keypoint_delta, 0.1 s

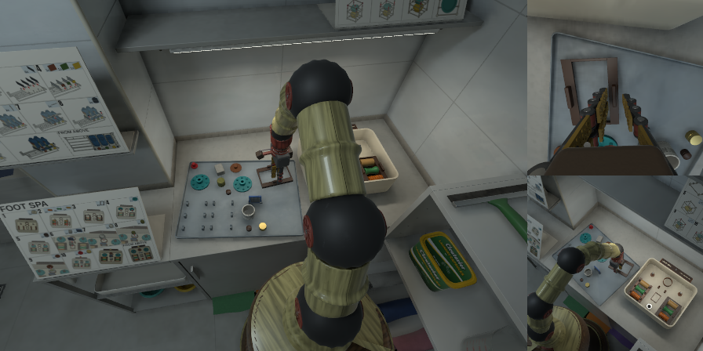R 63 860 625, -1 100 0, 28 0 -96, 26. Base. Camera 1738, 0 81 59, 100 0 0

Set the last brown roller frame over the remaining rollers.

R501515502501500502500500502 B500500500
